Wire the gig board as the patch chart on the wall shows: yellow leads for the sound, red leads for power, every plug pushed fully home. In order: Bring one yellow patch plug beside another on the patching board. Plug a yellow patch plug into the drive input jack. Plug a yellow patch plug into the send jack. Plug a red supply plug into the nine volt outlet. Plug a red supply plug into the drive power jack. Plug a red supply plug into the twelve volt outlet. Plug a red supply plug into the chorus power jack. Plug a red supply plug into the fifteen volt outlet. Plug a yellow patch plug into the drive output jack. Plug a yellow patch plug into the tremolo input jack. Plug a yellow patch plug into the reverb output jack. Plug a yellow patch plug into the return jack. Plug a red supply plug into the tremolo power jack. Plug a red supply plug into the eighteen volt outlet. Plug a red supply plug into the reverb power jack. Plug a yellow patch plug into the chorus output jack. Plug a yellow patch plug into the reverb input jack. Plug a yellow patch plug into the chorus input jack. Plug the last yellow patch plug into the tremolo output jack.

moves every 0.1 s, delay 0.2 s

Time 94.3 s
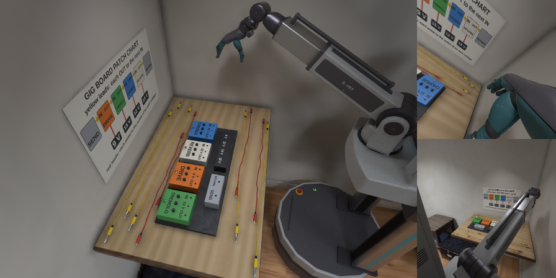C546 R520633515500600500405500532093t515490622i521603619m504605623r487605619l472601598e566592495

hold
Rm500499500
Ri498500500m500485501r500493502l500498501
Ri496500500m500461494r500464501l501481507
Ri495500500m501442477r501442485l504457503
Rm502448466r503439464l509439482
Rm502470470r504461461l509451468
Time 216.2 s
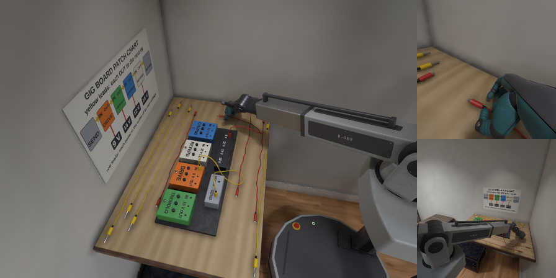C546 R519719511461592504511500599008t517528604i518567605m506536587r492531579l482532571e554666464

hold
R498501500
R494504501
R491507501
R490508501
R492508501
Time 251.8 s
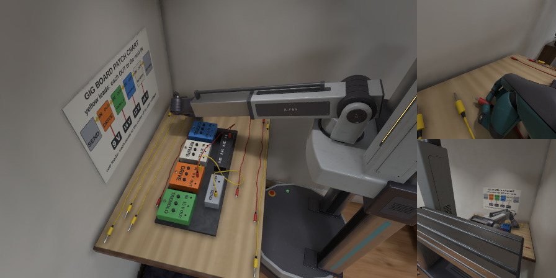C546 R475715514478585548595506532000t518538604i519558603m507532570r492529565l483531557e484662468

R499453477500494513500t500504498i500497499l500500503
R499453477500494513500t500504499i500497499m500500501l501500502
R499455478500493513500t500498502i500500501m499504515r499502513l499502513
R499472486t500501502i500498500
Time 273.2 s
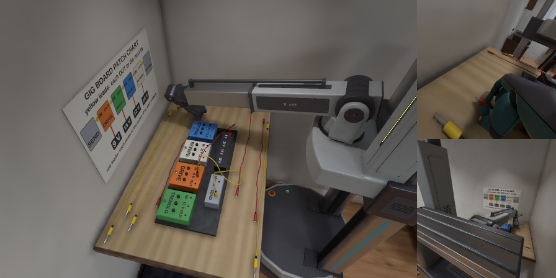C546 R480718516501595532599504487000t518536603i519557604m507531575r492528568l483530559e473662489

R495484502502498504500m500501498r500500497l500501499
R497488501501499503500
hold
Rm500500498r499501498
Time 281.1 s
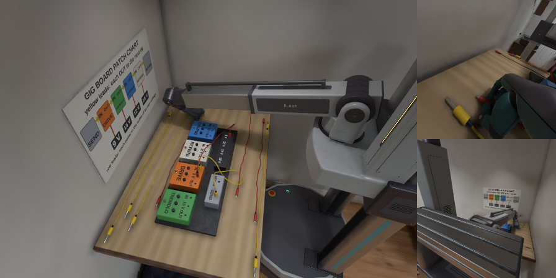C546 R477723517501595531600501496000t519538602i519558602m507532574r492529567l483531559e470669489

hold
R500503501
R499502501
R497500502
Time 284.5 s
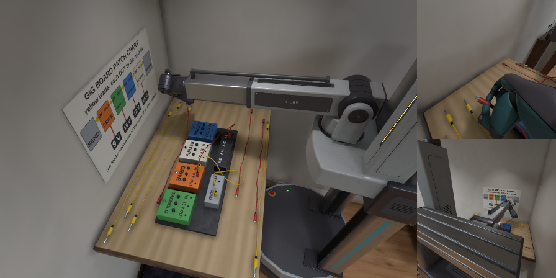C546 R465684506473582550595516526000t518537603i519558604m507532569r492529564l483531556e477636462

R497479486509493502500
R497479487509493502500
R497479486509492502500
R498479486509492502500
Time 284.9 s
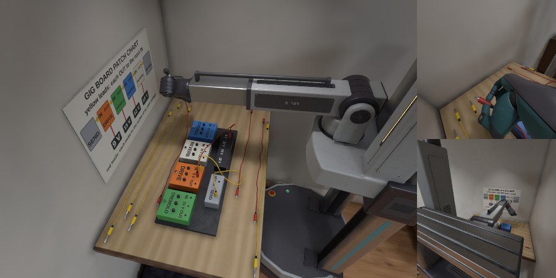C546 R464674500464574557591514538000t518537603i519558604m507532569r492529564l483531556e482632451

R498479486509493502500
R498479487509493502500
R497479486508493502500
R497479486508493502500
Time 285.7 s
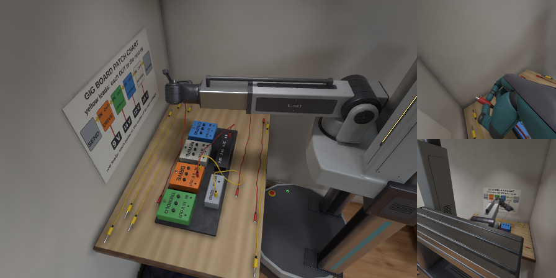C546 R461655488448556564580507560000t518537603i519558604m507532569r492529564l483531556e492626433

R497480486508493502500t501507497
R497479486508493502500t501506497
R497479487509493502500
R497479487509493502500
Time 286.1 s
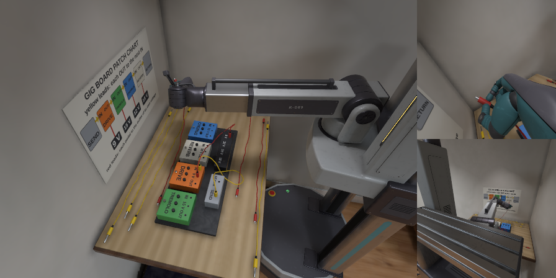C546 R460646482439547564573501568000t518538603i519559604m507532569r492529564l483531556e496624427

R497480487508493502500t502507496i501494496
R497480487508493502500t502506497i501495497
R497479486508493502500t501506497
R497479487509494502500
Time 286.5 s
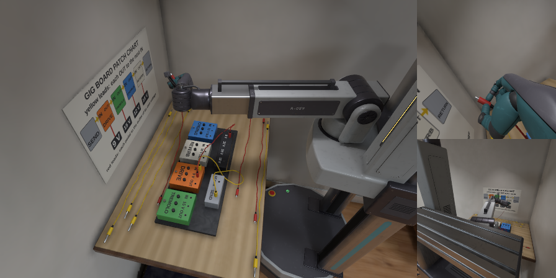C546 R458637475432537563566494575000t518538603i519559604m507532569r492529564l483531556e501622421

R497479486509494502500
R495472482511492503500t501507496i501494497
R495466478513490504500t501506497i500495498
R495468479511491504500t501507496i501494497
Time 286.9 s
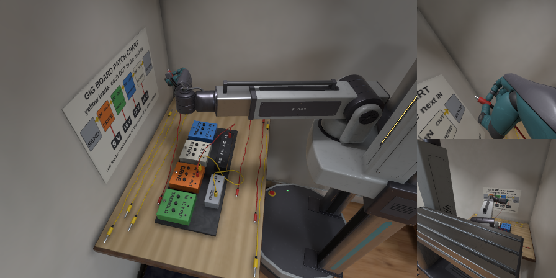C546 R457627469425528560559486580000t518538603i519559604m507532569r492529564l483531556e505620416

R496475484507494503500t501508496i501493496
R497486492t502509495i502491495
R499495498501499501500t501508496i501493496
Rt501506497i501495498
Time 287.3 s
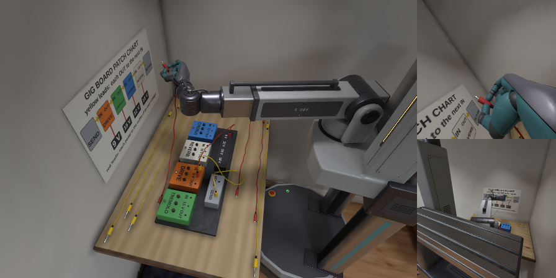C546 R455615460418516555551477583000t518538603i519559604m507532569r492529564l483531556e508617411

R500500502500500501500
hold
Ri501495497
hold
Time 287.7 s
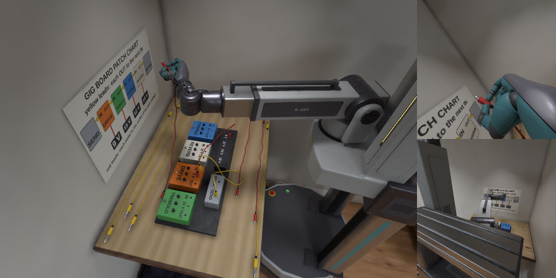C546 R455614460418515555551478583000t518538604i519559604m507532569r492529564l483531556e508617411

hold
R499501502
hold
R499500502
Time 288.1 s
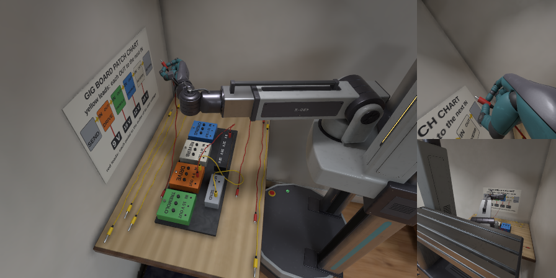C546 R455614460418515555551478583000t518538604i519559604m507532569r492529564l483531556e508617411

hold
hold
hold
B498502500
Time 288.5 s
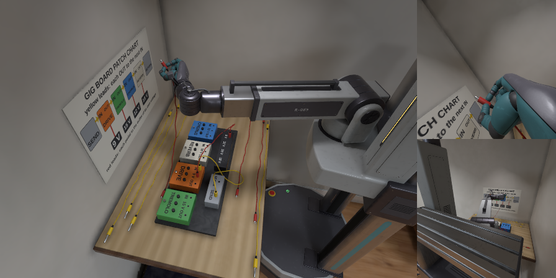C546 R455614460418515555551478583000t518538604i519559604m507532569r492529564l483531556e507617412

B492506500
B484513500
B475520500
B468525500
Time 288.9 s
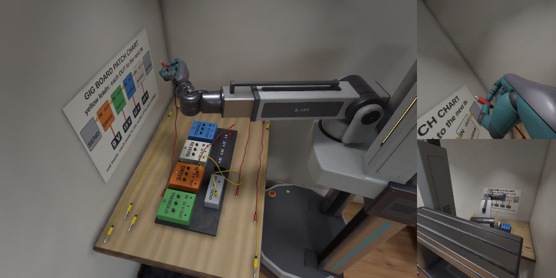C546 R456615458418515555551478583000t518538604i519559604m507532569r492529564l483531556e510617408

B462529499
B459532499
B457534500
B458534500
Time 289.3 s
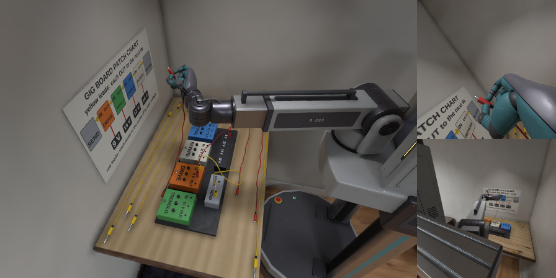C546 R466614443418515555551478583000t518538604i519559604m507532569r492529564l483531556e520617392

B460531500
B464528500
B471523500
B479517500
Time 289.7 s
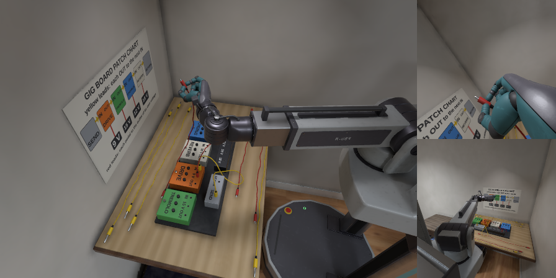C546 R478614424418515555551478583000t518538604i519559604m507532569r492529564l483531556e532617374

B487510500
hold
hold
hold
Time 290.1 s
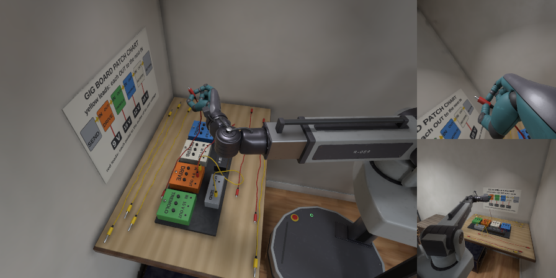C546 R484614416418515555551478583000t518538604i519559604m507532569r492529564l483531556e536617368

hold
R491500494503499500500
R479500489505498499500
R467497483506497499500
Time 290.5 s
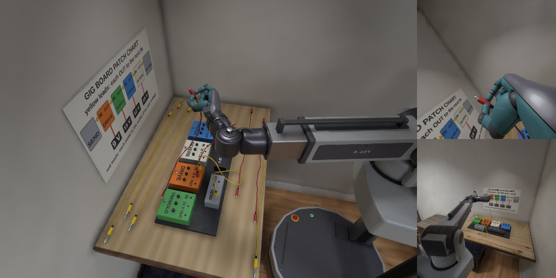C546 R483614416418515555551477583000t518538604i519559604m507532569r492529564l483531556e535617367

R460494478506497500500
R456491475506496501500
R456488475506496501500t501507496i501494497
R457484476506496502500t501508495i501493496
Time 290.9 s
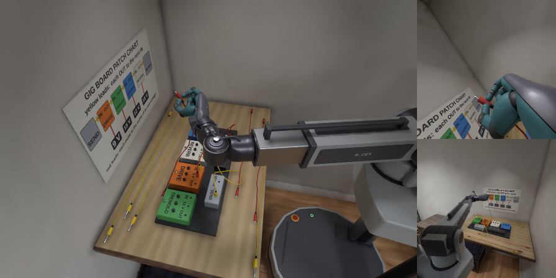C546 R469612407416511553548470582000t518538604i519559604m507532569r492529564l483531556e521619360

R458480476506497503500t502510494i502492495
R461478477506497503500t502511493i502491494
R465479480506497503500t502512493i502490494
R472481484506498503500i502489494
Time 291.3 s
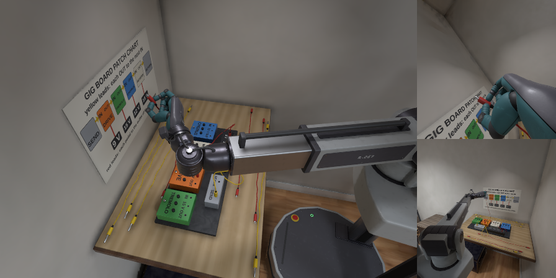C546 R451605396413504550545464581000t518538603i519558604m507532569r492529564l483531556e505616352

R479482488506498503500
R488477494506499503500
R496471499506500504500t502514490i496490493
R500464502506499503500t503511492i495494496
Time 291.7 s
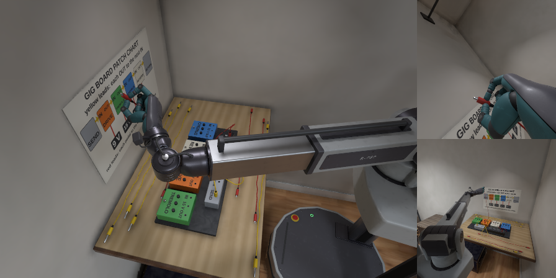C546 R439597389412496547545459579000t518537605i526556603m507532569r492529564l483531556e496613349

R501460503506498502500t503507494i495497498
R502457507506498502500t502507495i497497499
R503457513506499502500t502508494i499496498
R505459520507500501500t501509494
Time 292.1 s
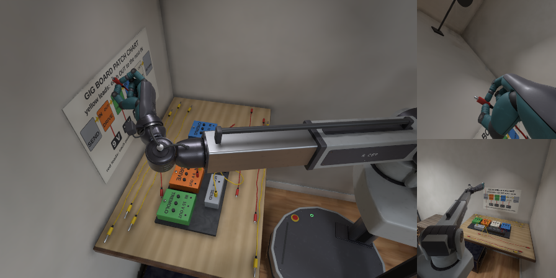C546 R439581389412489546545454576000t519538604i520557603m507532569r492529564l483531556e496603351

R506461526507501501500t501510493i501493496
R506466528507502500500t501509494i501495497
R506470528507503499500t501508495i501496498
R507478529507503498500t501509494i501495498
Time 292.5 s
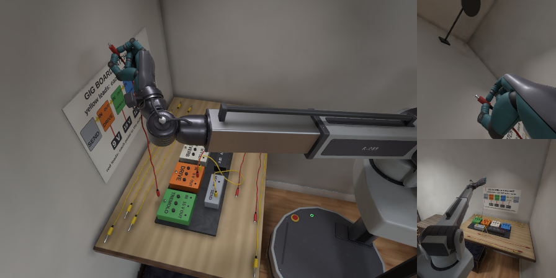C546 R441563398412483545546447571000t519538604i519557603m507532569r492529564l483531556e497592361

R508483532507503498500t500506496i500497499
R509490539507504497500
R510496547507506495500
R512499552506507494500
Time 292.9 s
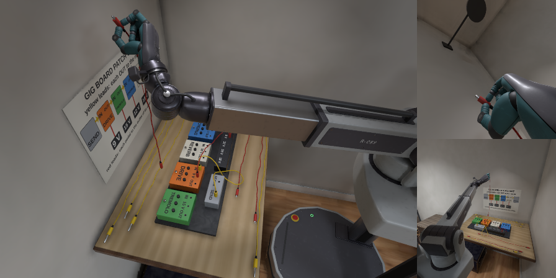C546 R444554410414481547548439563000t519538604i519558604m507532569r492529564l483531556e499588374

R513500553506507494500t501508495i501495498
R513500554506508494500t501509494i501494497
R512500555506508494500t501510493i501493496
R512500554506508494500t502511493i502492496
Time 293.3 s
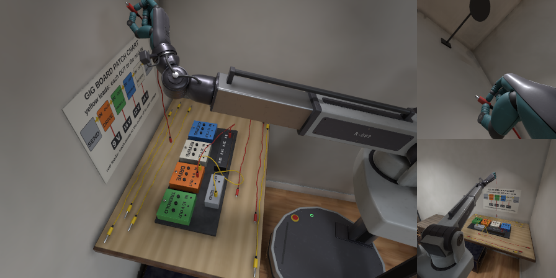C546 R449554432417484553548429552000t519538604i519558604m507532569r492529564l483531556e503589393

R513500554506508493500t502513492i502491495
R513499554505508493500t502513491
R512499554505508493500i501491495
R512500553505507493500t501513491
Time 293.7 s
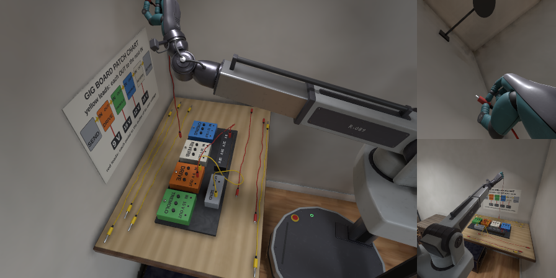C546 R454554455422486561546420540000t519538604i520557603m507532569r492529564l483531556e506590412

R512500553505507492500t501511492i501493496
R513500553505508492500t501510493i501494497
R513499553504508492500t501509494i501495498
R512500553504508492500t501510493i501494497
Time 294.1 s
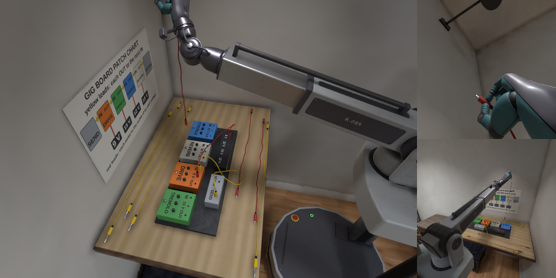C546 R459554477428489568540413529000t519538604i519557603m507532569r492529564l483531556e509590431

R512499552504507492500t501512492i501493497
R511501547504506492500t501513491i501492495
R510502541503506491500i501491495
R508508534503505491500t501512492i501493497
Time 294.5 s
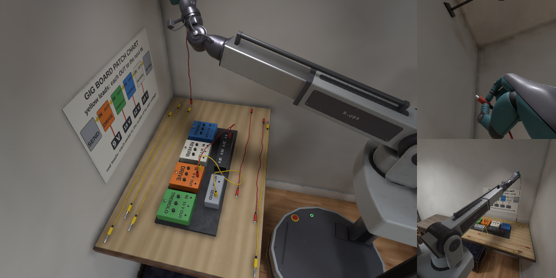C546 R464554500434493575532407519000t519538604i519558603m507532569r492529564l483531556e513589449

R506515529503505490500t501510493i501494498
R505524526502504489500t501509493i501496498
R506531526501504489500t500506495i500497499
R506539525499507489500
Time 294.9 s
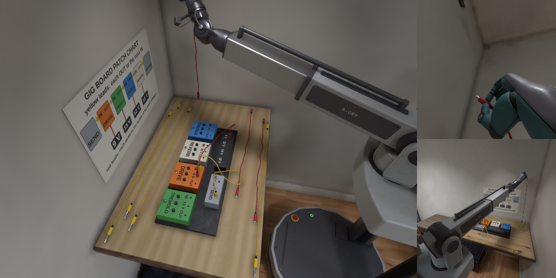C546 R467559514439498580520403513000t519538604i519558604m507532569r492529564l483531556e516592460

R505543522498510489500
R502548514498510488500t501508495i501495498
R501547507498509489500t501509494i501494497
R500531502498506493500t501510493i501493496
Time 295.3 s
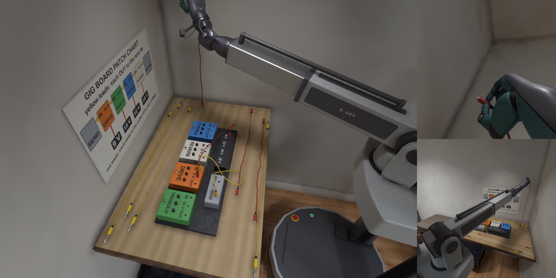C546 R470576524449508586505401512000t519538604i519558604m507532569r492529564l483531556e518604465

Rt501512492i502492495
Rt501513491i502491495
Rt501509494i501495498
Rt501507496i500498500
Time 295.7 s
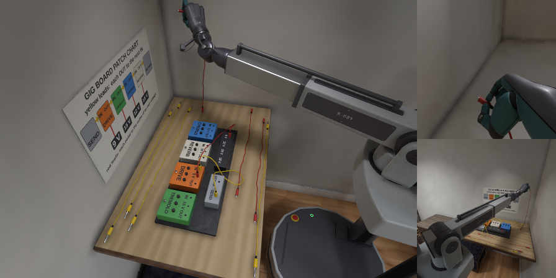C546 R471587525456513589498401513000t519538604i519557603m507532569r492529564l483531556e517609464

hold
Ri500497499
R500500499
hold
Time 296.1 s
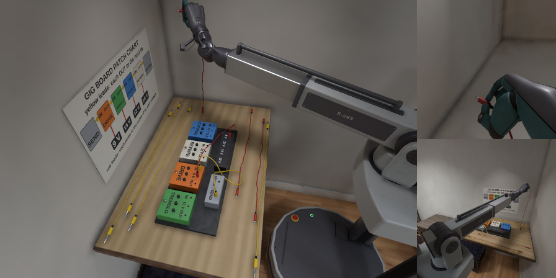C546 R471587525456513589498401514000t519538604i519559604m507532569r492529564l483531556e517609464

hold
hold
hold
hold
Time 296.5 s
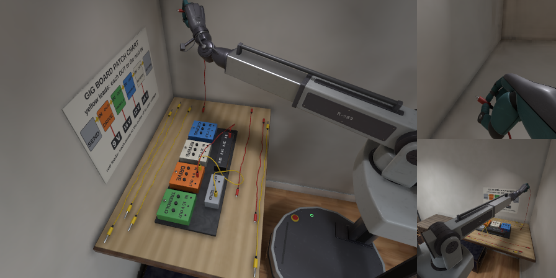C546 R471587524456513589498401514000t519538604i519559604m507532569r492529564l483531556e517609463

hold
hold
hold
hold
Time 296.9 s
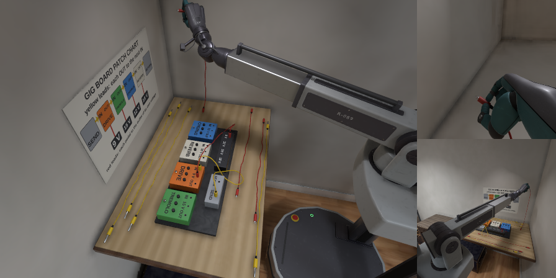C546 R471587524456513589498401514000t519538604i519559604m507532569r492529564l483531556e517609464

hold
hold
hold
hold
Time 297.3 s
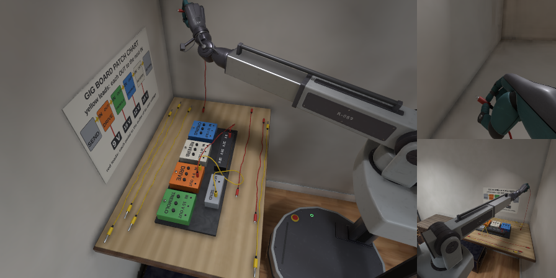C546 R471587524456513589498401514000t519538604i519559604m507532569r492529564l483531556e517609464

hold
hold
R509513497500504495500
R519528494499507491500
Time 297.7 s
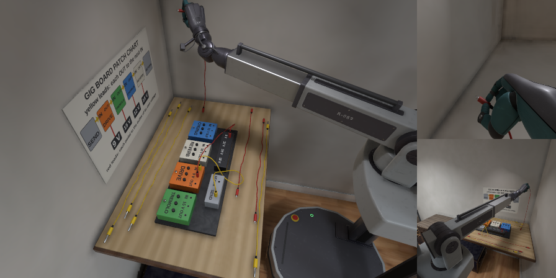C546 R471587524456513589498401514000t519538604i519559604m507532569r492529564l483531556e517609464

R526535491499509489500
R529536490499509488500t500508494i501495497
R530536488498509488500t500509493i501494497
R530536487497509488500t500510492i501493496
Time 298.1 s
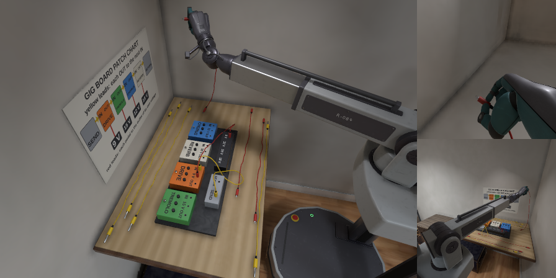C546 R479598522467518592487402515000t519538604i519559604m507532569r492529564l483531556e525617457

R529536485497509487500t501511492i502492496
R530536484497509487500t501512491i502491495
R529535483497508487500t502513490
R528534482497508486500i501491495
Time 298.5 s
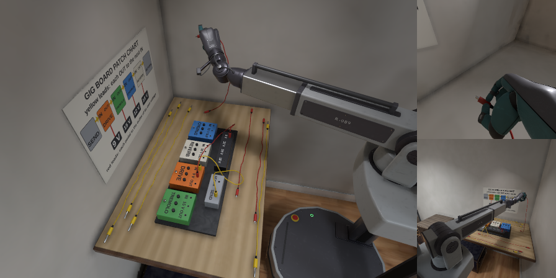C546 R493614516482525595471406520000t518538604i519558604m507532569r492529564l483531556e535626448

R527534480497507486500
R526534479496506486500
R525534477496506485500
R523534475496505484500
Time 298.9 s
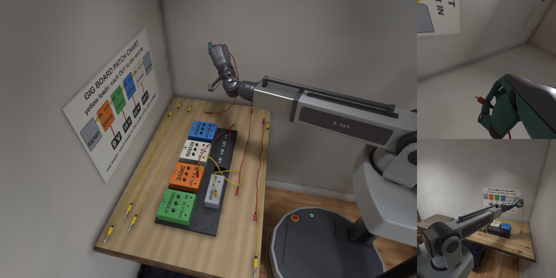C546 R506628507497530595456414526000t519538604i519557603m507532569r492529564l483531556e545633439

R520534472496504484500
R518534470496503484500
R515534469496503483500
R512534468496502483500
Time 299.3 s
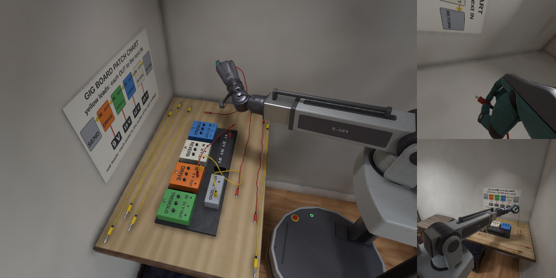C546 R516643496511534594440427533000t519538604i519557603m507532569r492529564l483531556e553640427

R509533467496501483500
R506533466496499483500
R502534465496499482500
R500533465496498482500
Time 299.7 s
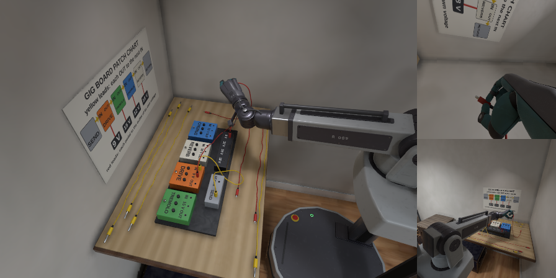C546 R522657482520533592424446536000t519538604i519557603m507532569r492529564l483531556e557647415

R498534465497497481500
R497533465497497481500i501492496
R494533465497497481500
R494534466498496481500
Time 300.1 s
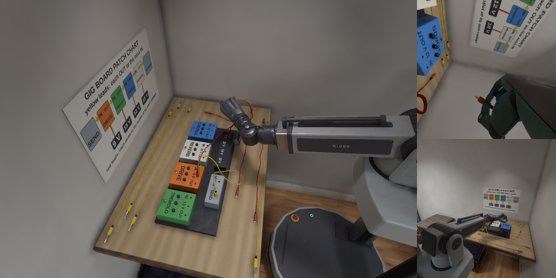C546 R523671467525530592411469534000t519538604i519557603m507532569r492529564l483531556e558654403

R494535470498497481500
R495535476498498482500
R496531485498498488500
R497525493498498493500
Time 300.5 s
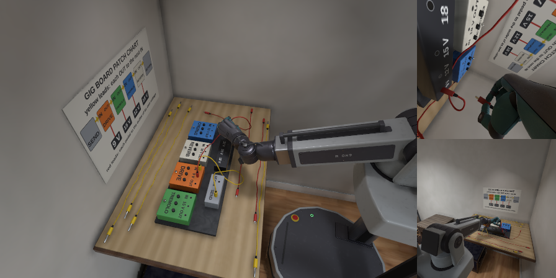C546 R521685453529523593405496530000t519538604i519557603m507532569r492529564l483531556e555662393

R499520498498499496500
R499514500
R499508500499500499500t501510492i501496499
Rt500506495i501498500
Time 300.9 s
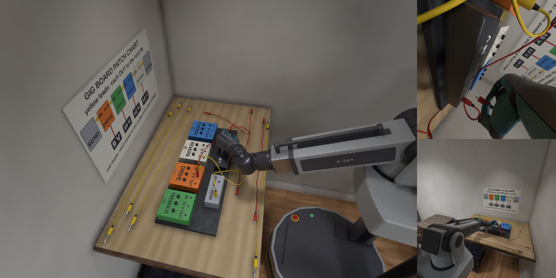C546 R520695449529522593404506528000t519538604i519557603m507532569r492529564l483531556e554668392

hold
R500500501
Ri500496498
hold
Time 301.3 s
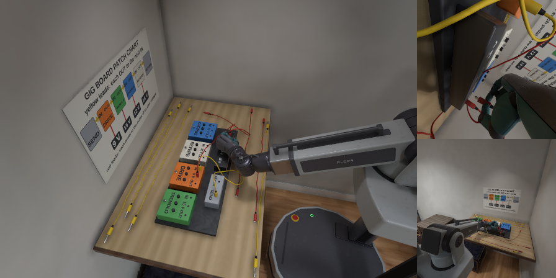C546 R520696449529522593404507528000t518538603i520559604m507532569r492529564l483531556e554668392

hold
R500501502
hold
hold
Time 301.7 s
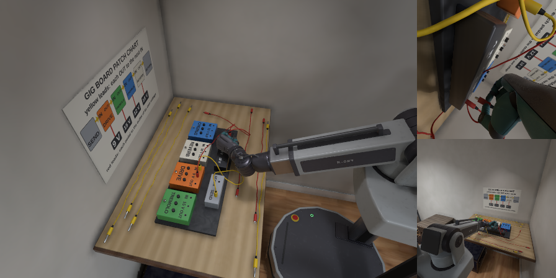C546 R520696449529522593404507528000t518538603i519559604m507532569r492529564l483531556e554668392

R499500501
hold
R499502500497501501500
R499506498492501503500
R499507498491500504500
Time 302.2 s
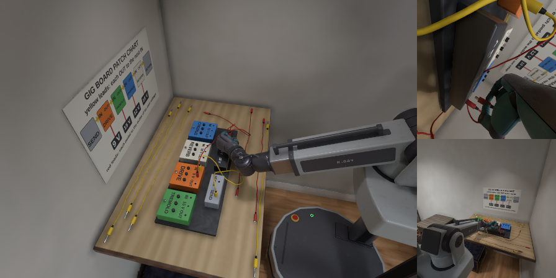C546 R520696449529522593404507528000t518538603i519559604m507532569r492529564l483531556e554668392

R499504499
hold
hold
hold
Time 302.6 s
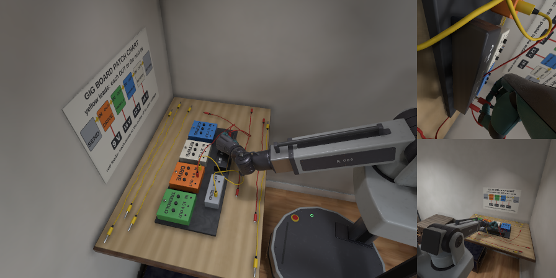C546 R520699448528532591404506528000t518538603i519559604m507532569r492529564l483531556e554667392

Rt500505498i501495497
hold
R500501501
hold
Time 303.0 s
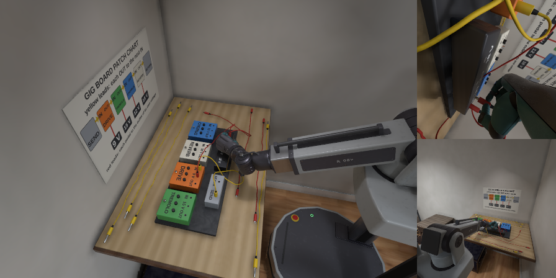C546 R520699448528532591404506528000t518538604i519558604m507532569r492529564l483531556e554667392

R500502501
R500503501
hold
R500502501
